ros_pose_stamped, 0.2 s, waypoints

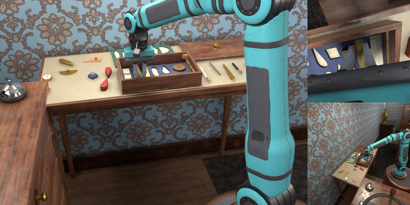R 668 100 48, -6 3 -100, 33 94 0, 21. Camera -411 651 688, 74 -42 -53, -50 -87 -2
pose: {position: {x: 0.6682, y: 0.1004, z: 0.0476}, orientation: {x: -0.169, y: -0.985, z: -0.007, w: 0.032}}
gripper: {position: 0.0208}

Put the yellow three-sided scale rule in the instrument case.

pose: {position: {x: 0.6685, y: 0.1003, z: 0.0436}, orientation: {x: -0.171, y: -0.985, z: -0.007, w: 0.030}}
gripper: {position: 0.0171}
